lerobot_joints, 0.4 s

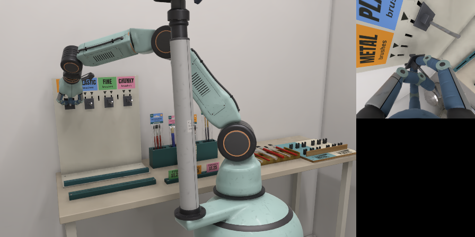R joints -52 26 74 -52 53 -100, 537 429 1238, 74 0 -68, -67 10 -73, 21, tips 0 28 103, 13 2 143, -14 3 144. Torso joints 302. Base. Camera -741 577 1410, 87 -44 -20, -46 -89 -1
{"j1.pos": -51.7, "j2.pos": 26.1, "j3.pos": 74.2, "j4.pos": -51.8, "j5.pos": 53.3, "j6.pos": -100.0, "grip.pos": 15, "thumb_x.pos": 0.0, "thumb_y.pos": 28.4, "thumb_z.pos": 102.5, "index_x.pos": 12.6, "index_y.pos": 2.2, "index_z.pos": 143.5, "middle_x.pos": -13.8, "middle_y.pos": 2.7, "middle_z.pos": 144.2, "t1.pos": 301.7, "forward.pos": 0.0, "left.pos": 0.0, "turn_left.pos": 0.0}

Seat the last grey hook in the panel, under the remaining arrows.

{"j1.pos": -50.2, "j2.pos": 27.8, "j3.pos": 71.2, "j4.pos": -51.1, "j5.pos": 52.7, "j6.pos": -102.2, "grip.pos": 4, "thumb_x.pos": 0.0, "thumb_y.pos": 28.4, "thumb_z.pos": 102.6, "index_x.pos": -2.7, "index_y.pos": -0.3, "index_z.pos": 135.7, "middle_x.pos": 2.1, "middle_y.pos": -0.3, "middle_z.pos": 136.2, "t1.pos": 301.7, "forward.pos": 0.0, "left.pos": 0.0, "turn_left.pos": 0.0}
